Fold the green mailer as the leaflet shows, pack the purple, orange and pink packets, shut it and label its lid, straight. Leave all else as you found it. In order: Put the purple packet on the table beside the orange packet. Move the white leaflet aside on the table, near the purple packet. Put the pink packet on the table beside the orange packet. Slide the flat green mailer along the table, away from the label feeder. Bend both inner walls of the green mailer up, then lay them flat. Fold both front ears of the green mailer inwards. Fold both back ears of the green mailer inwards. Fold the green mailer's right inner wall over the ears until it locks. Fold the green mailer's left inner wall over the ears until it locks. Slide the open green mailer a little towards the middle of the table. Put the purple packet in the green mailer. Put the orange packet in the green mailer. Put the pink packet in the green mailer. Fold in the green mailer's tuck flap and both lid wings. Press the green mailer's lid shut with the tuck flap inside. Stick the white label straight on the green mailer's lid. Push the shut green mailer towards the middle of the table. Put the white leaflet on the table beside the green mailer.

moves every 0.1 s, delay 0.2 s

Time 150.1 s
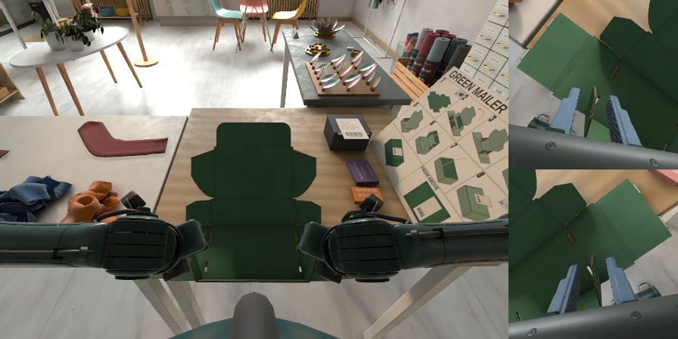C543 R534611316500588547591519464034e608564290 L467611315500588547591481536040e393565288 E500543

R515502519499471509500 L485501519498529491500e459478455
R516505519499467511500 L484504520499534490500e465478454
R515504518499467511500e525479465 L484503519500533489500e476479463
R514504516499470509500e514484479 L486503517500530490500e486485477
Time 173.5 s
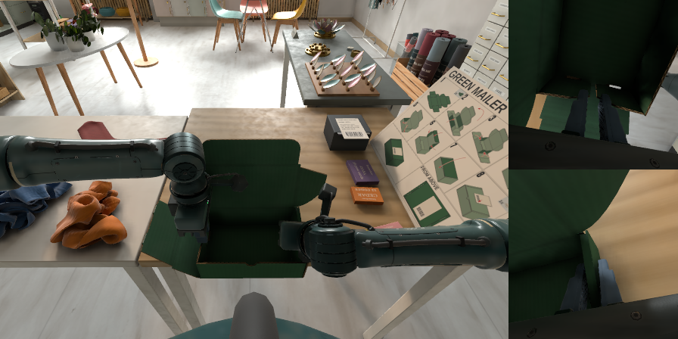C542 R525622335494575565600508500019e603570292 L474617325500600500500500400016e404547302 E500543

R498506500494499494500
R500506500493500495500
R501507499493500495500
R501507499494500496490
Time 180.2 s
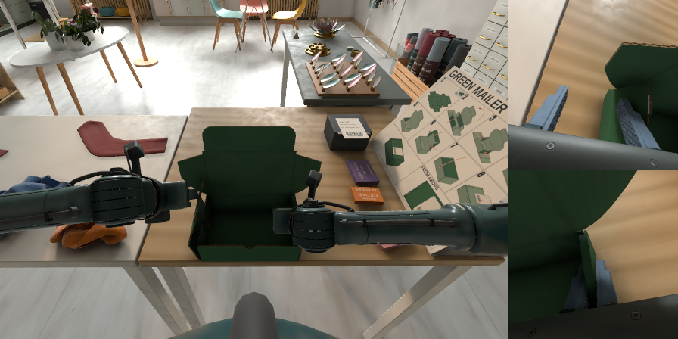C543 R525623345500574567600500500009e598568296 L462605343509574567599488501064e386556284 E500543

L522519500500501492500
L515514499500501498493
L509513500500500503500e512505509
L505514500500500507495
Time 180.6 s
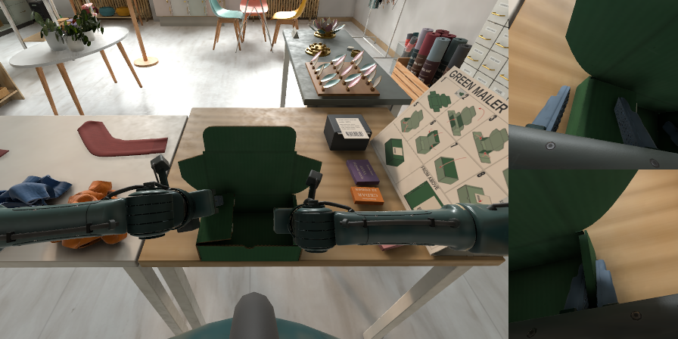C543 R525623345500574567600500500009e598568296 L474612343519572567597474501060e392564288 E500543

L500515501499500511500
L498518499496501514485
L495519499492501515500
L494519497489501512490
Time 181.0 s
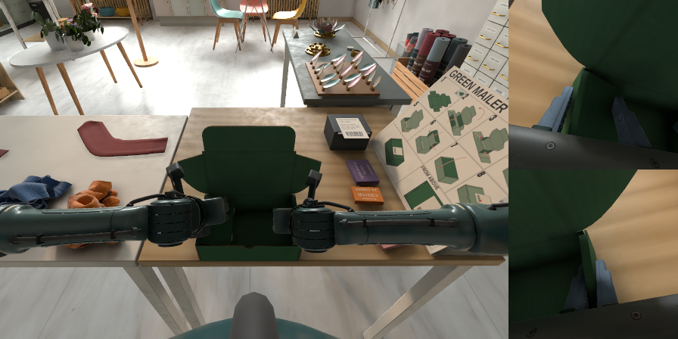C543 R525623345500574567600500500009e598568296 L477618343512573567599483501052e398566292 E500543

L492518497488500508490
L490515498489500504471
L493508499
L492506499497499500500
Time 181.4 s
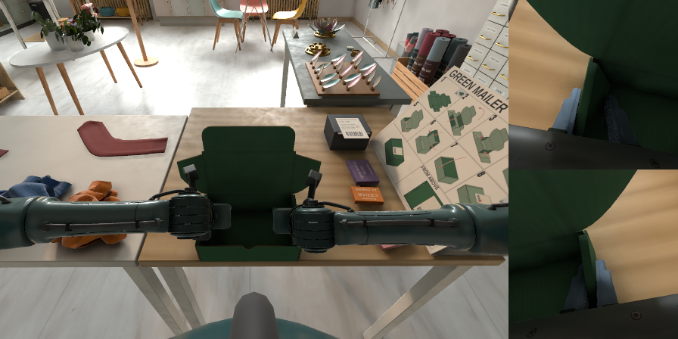C543 R525623345500574567600500500009e597568296 L474625342498582557600502501029e403566296 E500543

L492506499497499500500
L493505499498500501490
L494505499498500502490
L495506499498499503490
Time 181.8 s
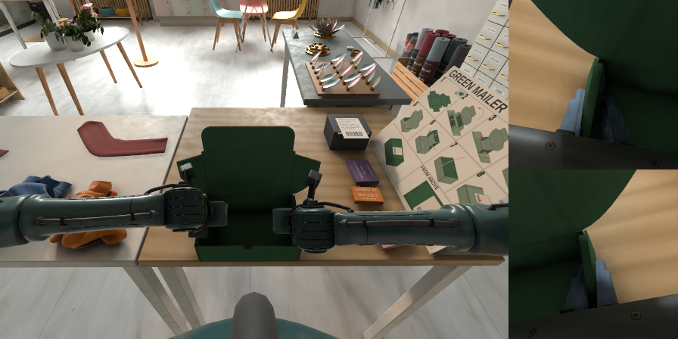C543 R524623345500574567600500500009e597568296 L473625342502585553600498500021e401566295 E500543

L495506499498499503490
L495506499499500503491
hold
hold
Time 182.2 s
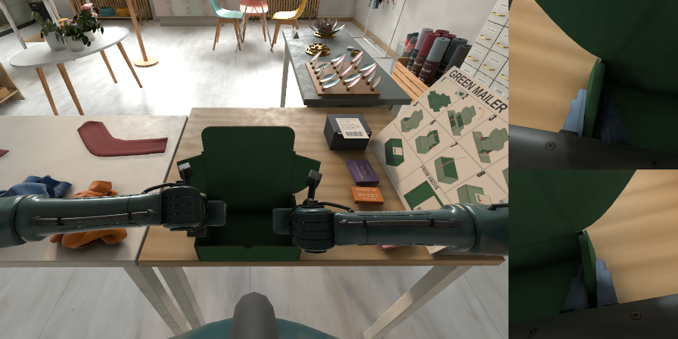C543 R524623345500574567600500500009e597568296 L473625342502585552600498500018e400566295 E500543

hold
hold
L496502499
L496499499
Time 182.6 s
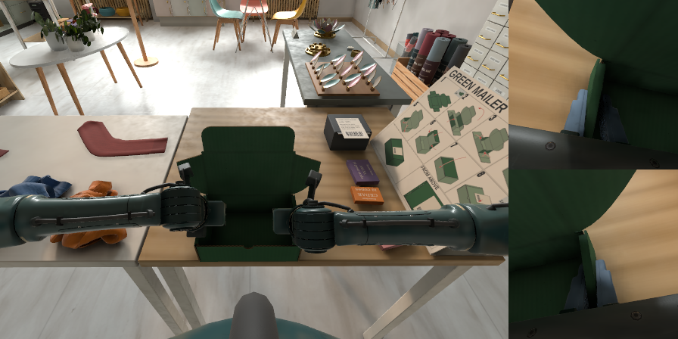C543 R524623345500574567600500500009e597568296 L473625342502585553600498500017e400566295 E500543

L497498500
L498498500499499502493
L498499500500499501493e501495502
L498500500500500501493e500496501
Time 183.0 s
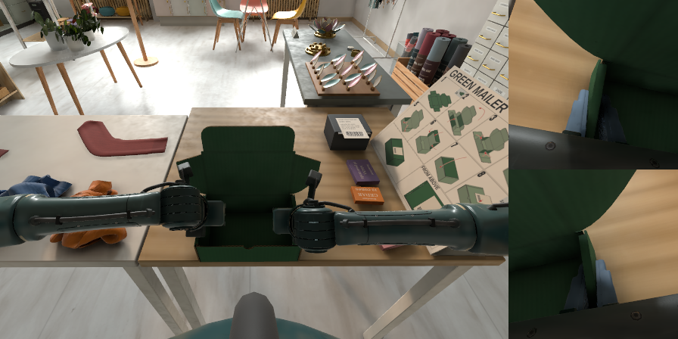C543 R524623345499574567600501501009e598568296 L472625342501585552600499500014e400565295 E500543

L500500500500501501495
L500500500500500500495
L500499500500500500495
hold
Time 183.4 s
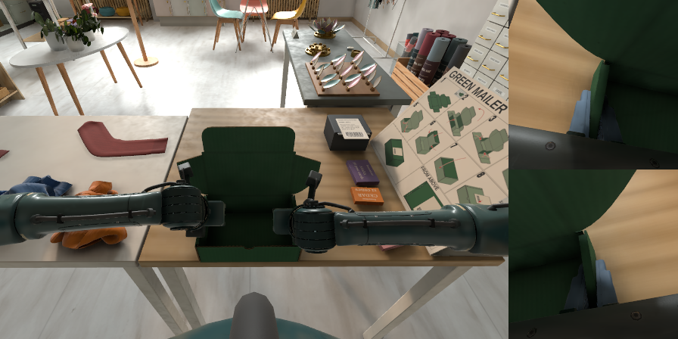C543 R525623345499574567600500500009e598568296 L472625342500586552600500500009e401565295 E500543

hold
hold
R500500500500500499510 L499503502505500500500
R500500500500500499505 L499506503510500500500
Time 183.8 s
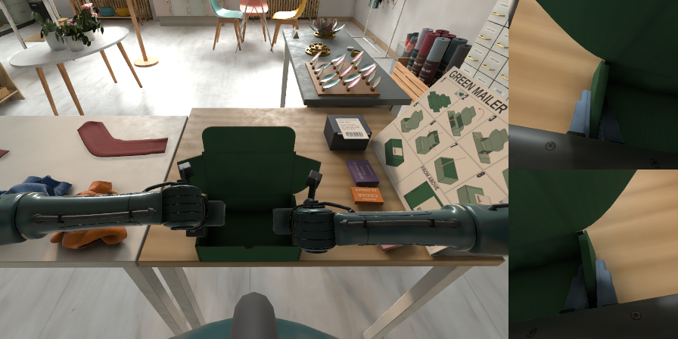C543 R525623345499574567600500500009e598568296 L472625342500586552600500500009e401565295 E500543

R500500500500500500500 L499507503514500500500
L499511502513500500510
L499516500507500500504
L499519498
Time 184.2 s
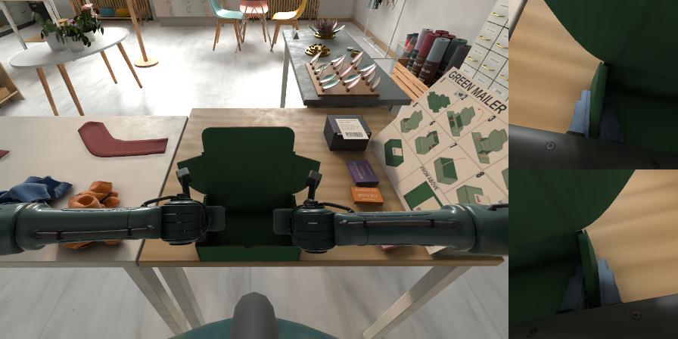C542 R525623345500574567600500500014e598569296 L472625344500577564600500500009e400567294 E500543

L498518500501500501500
L498522500
hold
hold
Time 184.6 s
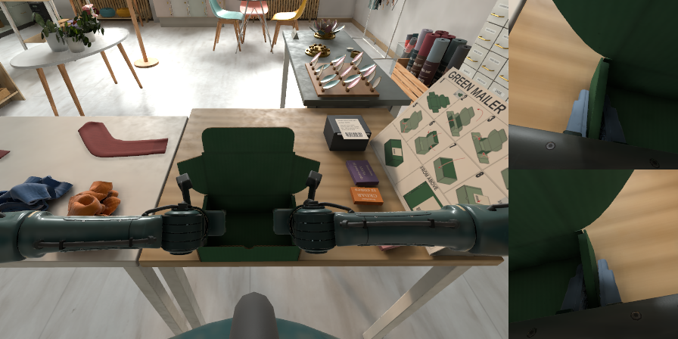C542 R525623345500574567600500500014e598569297 L472627344500575566600499500013e400569293 E500543

hold
L497517501
L497505501e500501500
L498493501
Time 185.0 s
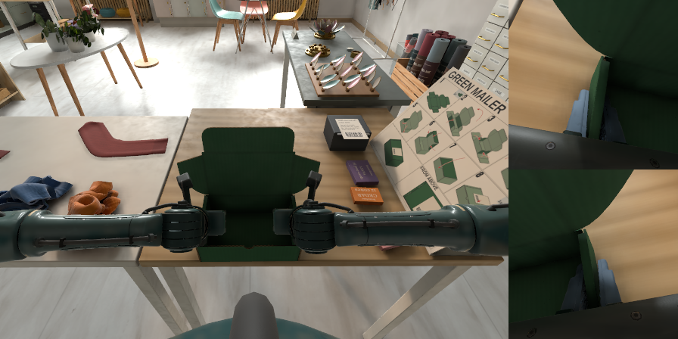C542 R525623345500574567600500500014e597569297 L472627344501577564600499500013e400569294 E500543

L499490501
hold
hold
R500501500500500500486 L500500501501500500487
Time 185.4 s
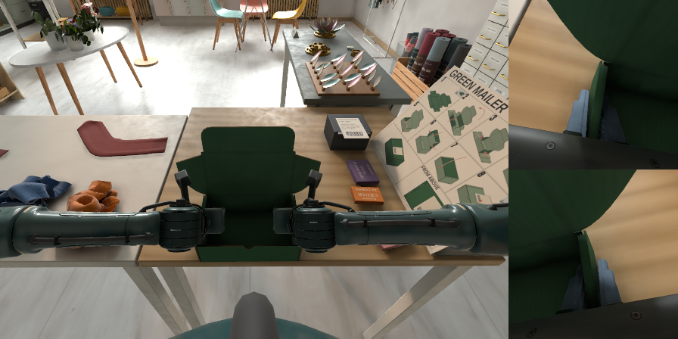C543 R525623345500574567600500500014e598568296 L472624343500575566600500500013e400567293 E500543

hold
L500500500
hold
hold
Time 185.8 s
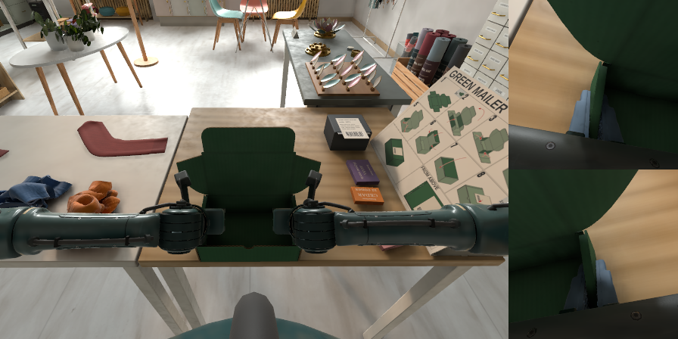C543 R525623345500574567600500501009e598568296 L472624343500575567600500500009e400567293 E500543

hold
B505500500
B517500500
B532500500
B542500500
B543500499
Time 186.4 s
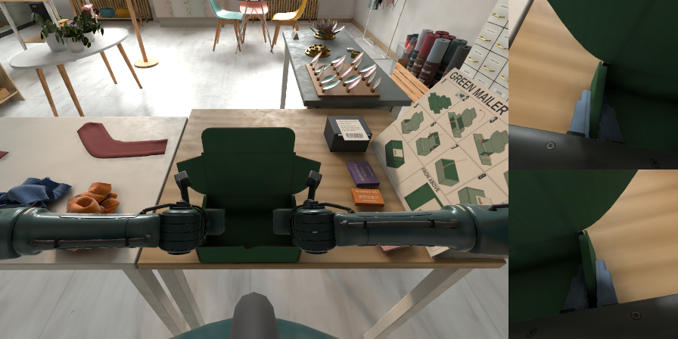C542 R525623345499574567600500501009e598569297 L472624343500574567600500500009e400568294 E500543

B535500499
B519500500
hold
hold
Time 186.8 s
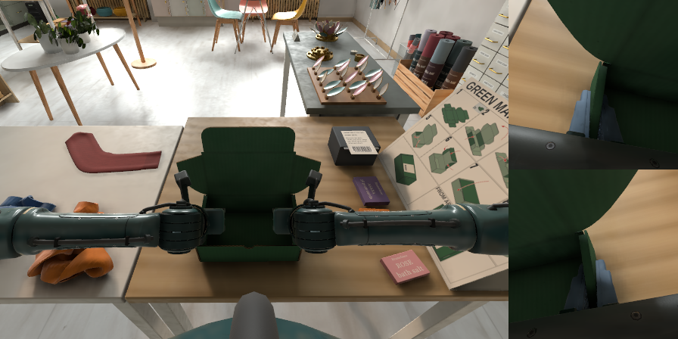C543 R525623345500574567600500501009e598568295 L472624343500575567600500500009e400567293 E500543

hold
hold
hold
hold
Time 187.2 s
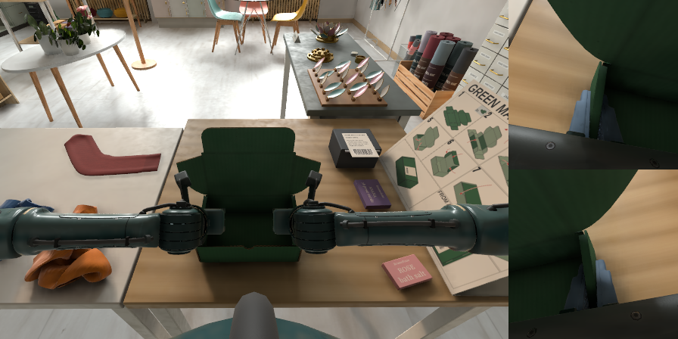C543 R525623345499574567600500501009e598569296 L472624343500574567600500500009e400567293 E500543

R500500500500500500515 L500500500500500500515
hold
hold
hold
R499496498500500500503 L501496498500500500503
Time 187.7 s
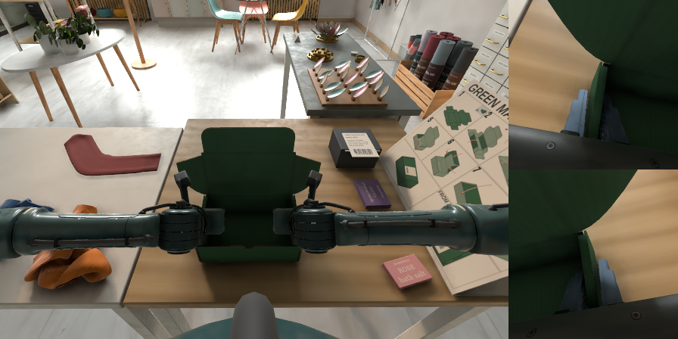C543 R525623345500574567600500500020e598568296 L472624343500575567600500500021e400567293 E500543

R499481493 L501481493
R499466488500500500503 L501466488500500500503
R499460485e504484505 L501460486
R504465488499499500512e507482503 L499461488500503501500e493481502
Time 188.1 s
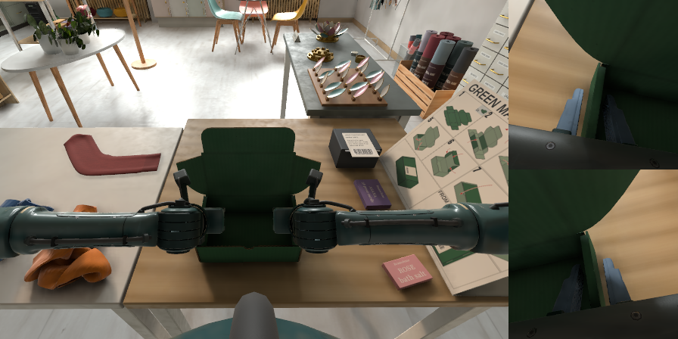C543 R524620344500574567600500501027e598567296 L472621342500575567600500500027e399566293 E500543

R524484502497499500500e523484489 L494468496498515502500e478473491
R543503515495499500516e535486476 L489474502497527503500e464468478
R551511520495499500500e537487471 L487476505496533503500e462467470
R552512521495499500517e532487472 L486476504496535503500e469469468
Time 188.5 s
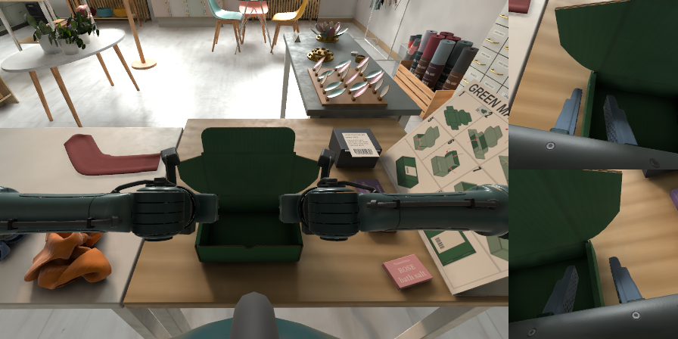C543 R529606340499576565600500502042e604560295 L471604337506575566600501490030e394558292 E500543

R552512521495499499500 L486475504497534503500
R552511521494500499517 L486476503497534504500
R551510520494500500500 L486476502496534504500
R550511520495499500516 L485477502496533503500
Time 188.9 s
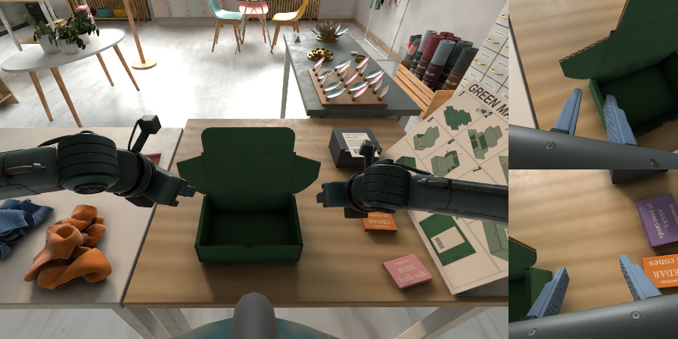C543 R551611349498581559600500503067e618555283 L465594339532580551582504443030e380544279 E500543

R550511520495499500500 L487479504497533503500
R548510519495499500500 L489482509497535503500
R530506512e503493497 L495492521496535504500
R510502504e500496501 L501502530497533503500
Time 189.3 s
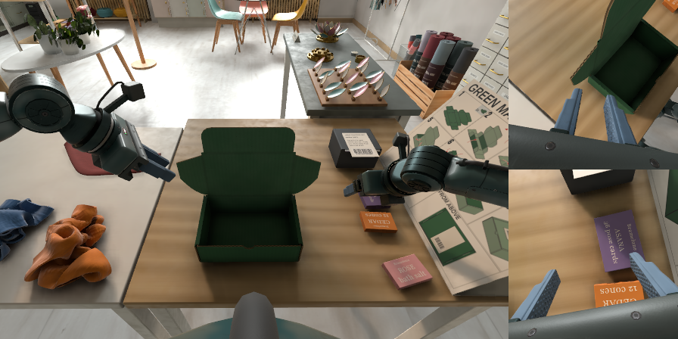C543 R574616358498585552600500504092e624552275 L458584341547584527544504410030e377539276 E500543

L503505521498521502500
hold
hold
hold
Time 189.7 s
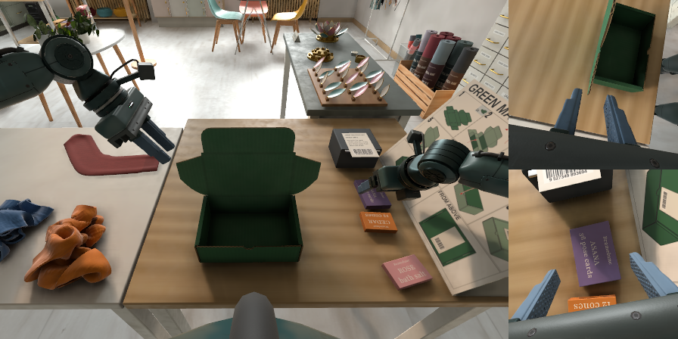C543 R582618361497587550600500505092e625550274 L457583350550586500501499400030e387539289 E500543

hold
hold
R499500499
L499500499
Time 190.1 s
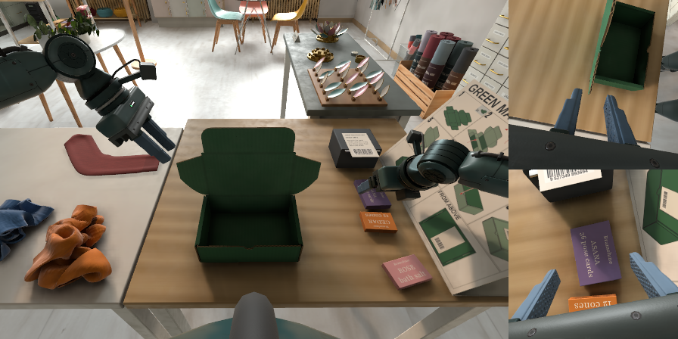C543 R582617361497586550600500505092e625550274 L457583350550587500501500400030e387539289 E500543

hold
hold
hold
R502510508
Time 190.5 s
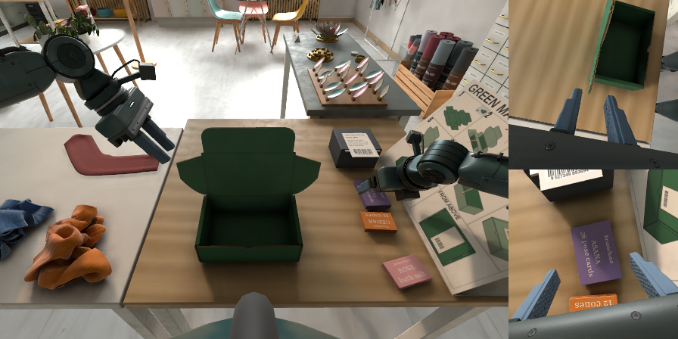C543 R581617361497586550600500505092e625550274 L457583350550587500501500400030e387539289 E500543

R503520516
R502525517
R500524515
R499515508 L500500500
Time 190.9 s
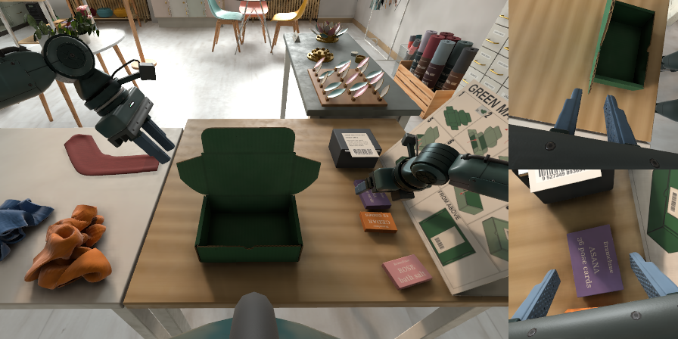C543 R582623365497586550600500505092e623552277 L457583350550587500501500400030e387539289 E500543

R500504502
hold
R500500500500501500469
hold
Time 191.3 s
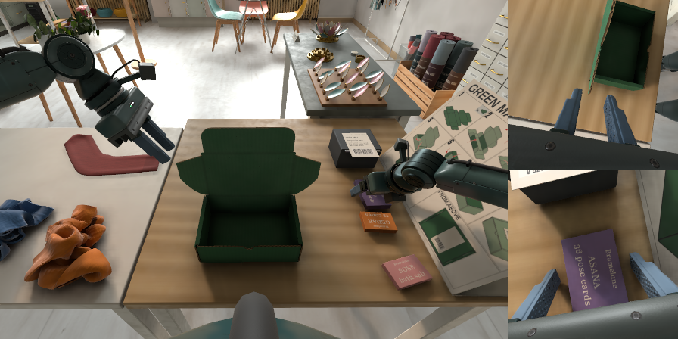C543 R582628368497586550600500505092e620556280 L457583350550587500501500400030e387539289 E500543

R500500500
hold
hold
hold
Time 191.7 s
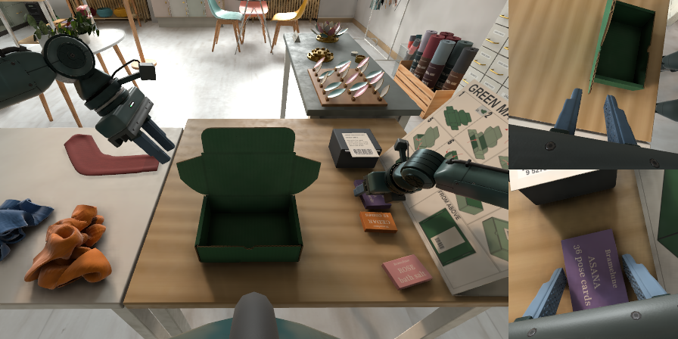C543 R582628368498586550600500504069e620556280 L457583350550587500501500400030e387539289 E500543

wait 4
R500498500
R500489500
R500479501
R500474501
R500475500
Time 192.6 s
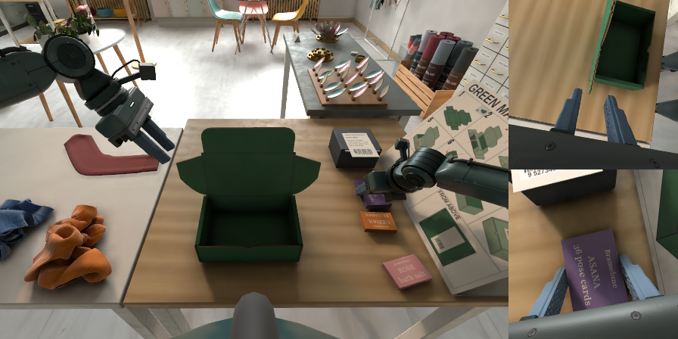C543 R582626368498586550600500504065e620555280 L457583350550587500501500400030e387539289 E500543

R500485500
hold
hold
R483490481
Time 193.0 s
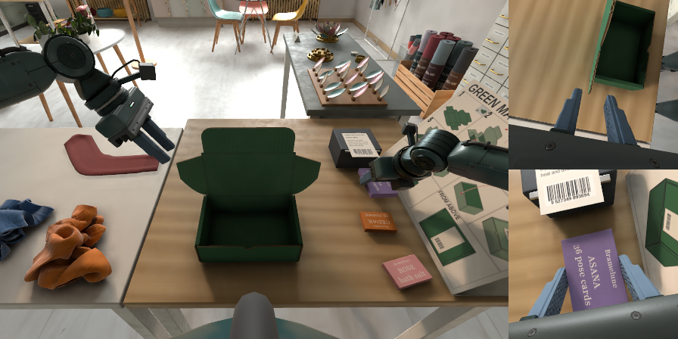C543 R582617368498587550600500504065e622552279 L457583350550587500501500400030e387539289 E500543

R466481461e508492490
R459477454e506491493
R458479455499501500500
R455483458
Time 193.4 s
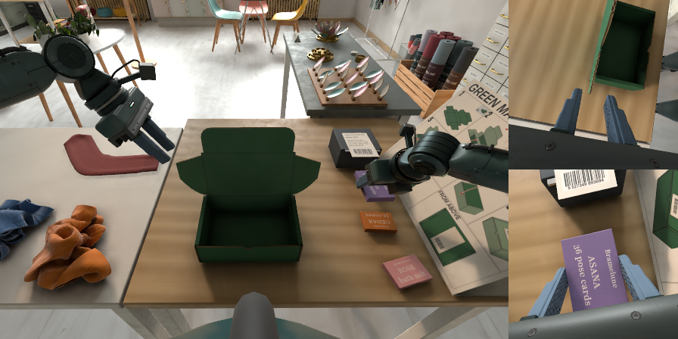C543 R575613360498586550600500504065e623550277 L457583350550587500501500400030e387539289 E500543

R451487461500501500500
R446491468500501500500
R442494477e466508539
R439498487e455508544
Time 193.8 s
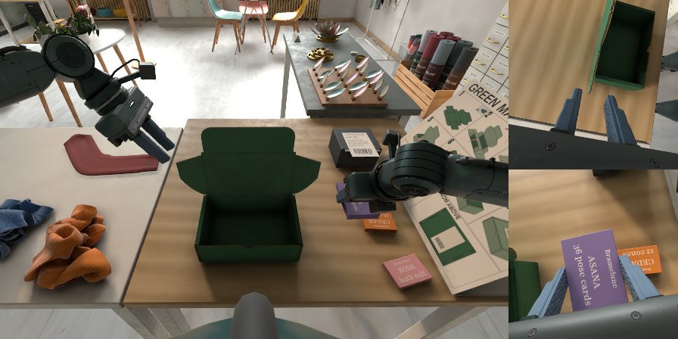C543 R555605342499586550600500502065e622549279 L457582350550587500501500400030e387539289 E500543

R437500495500501500500e446510544
R436501499e442510539
R436501500e439510532
R438508500e440511524
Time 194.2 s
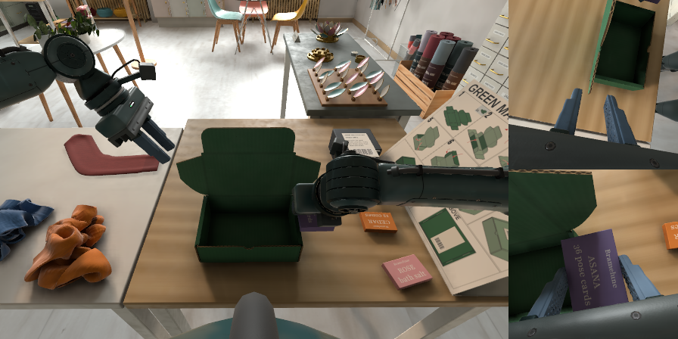C543 R528604335500587550600500501065e603554298 L457583350550587500501500400030e387539289 E500543

R444518500e446514515
R464537501e465520504
R486551501e485525495
R498541500
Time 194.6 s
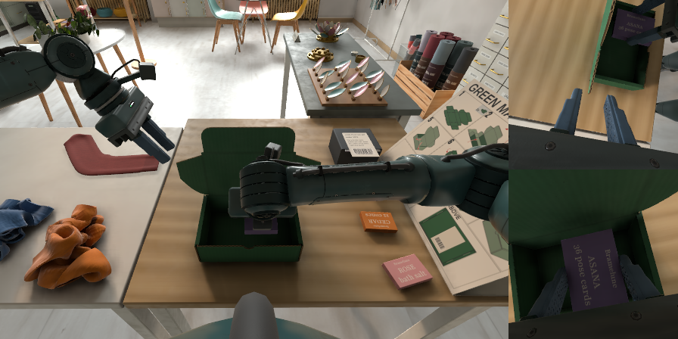C543 R502608335500587550600500500065e577559309 L457583350550587500501500400030e387539289 E500543

R500523500
R500514500
R501512500500499500516
R501507500
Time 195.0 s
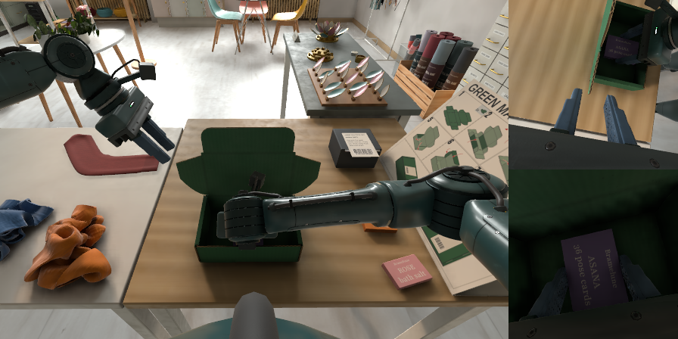C543 R498625336500587550600500501065e572567307 L457583350550587500501500400030e387539289 E500543

hold
hold
R500496500
R500477500
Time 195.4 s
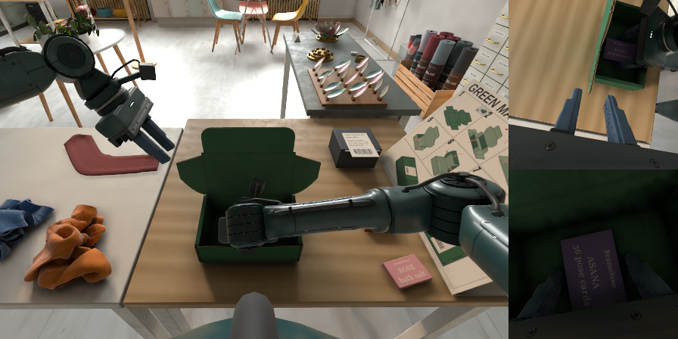C543 R498628336499587550600500501081e572569306 L457583350550587500501500400030e387539289 E500543

R500457500e502478508
R500448500e501473509
R505451501500501500508e505474507
R527470500e526484498
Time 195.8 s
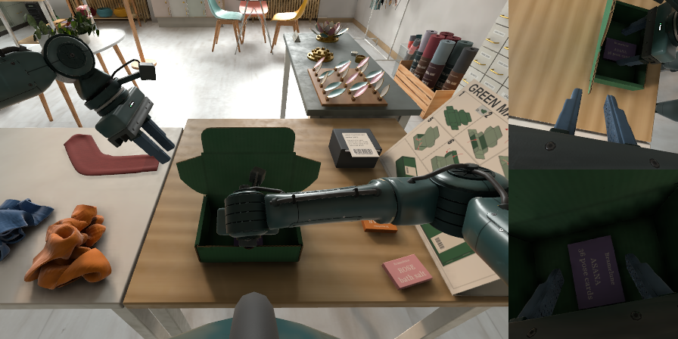C543 R498618335499587550600500502081e573564308 L457583350550587500501500400030e387539289 E500543

R550490499500500499515e548493487
R561499499500500500500e558495478
R561501498500501500503e558493473
R560503497499502500500e556493467
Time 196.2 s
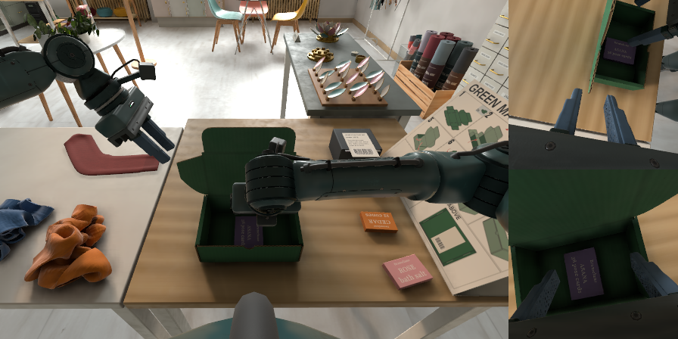C543 R509604335500586550600500501097e585556307 L457583350550587500501500400030e387539289 E500543

R560505497499502500500e551493462
R560509498500502499500e548493458
R560513500500502499500e542493455
R559516503500502500500e536492454
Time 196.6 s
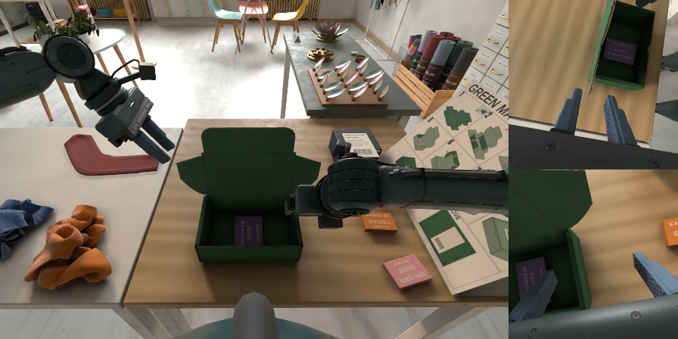C543 R536605334500587550600501499100e610553292 L457583350550587500501500400030e387539289 E500543

R557519506500502500500
R557521507500502500500
R553520507500502500500
R533513504
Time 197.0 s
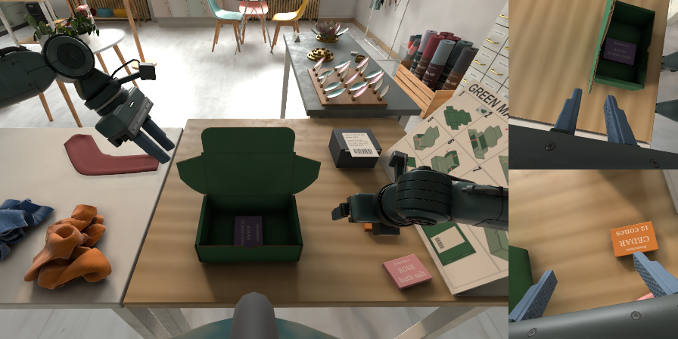C543 R562612336502587550600500496100e626550273 L457583350550587500501500400030e387539289 E500543

hold
hold
hold
hold
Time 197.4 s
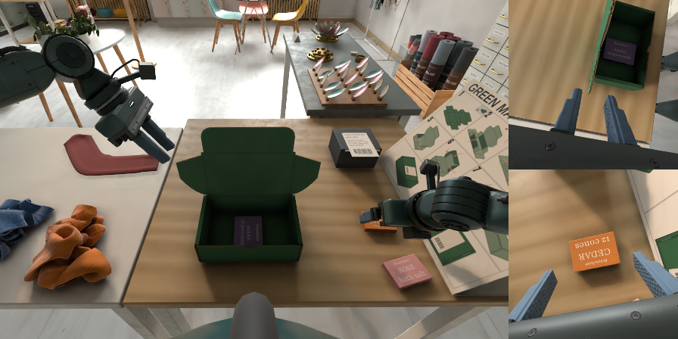C543 R577617337502587550600500495100e630549263 L457582350550587500501500400030e387539289 E500543

hold
R502510507
R503520515
R503525516
